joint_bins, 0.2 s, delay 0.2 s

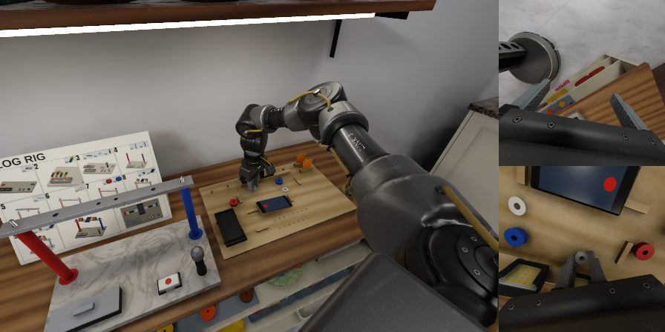R joints 94 39 -125 64 -62 16 103, 602 -457 28, 1 0 -100, -25 97 0, 23. L joints 144 64 -131 136 -81 21 93, 354 411 234, 0 0 -100, 89 46 0, 110. Torso joints 676. Base. Head -38 38. Camera 118 -54 624, 61 -49 -62, -62 -78 0

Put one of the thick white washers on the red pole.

142 137 138 164 117 117 148 39 128 128 128 128 128 128 128 255 128 128 128 128 128 128
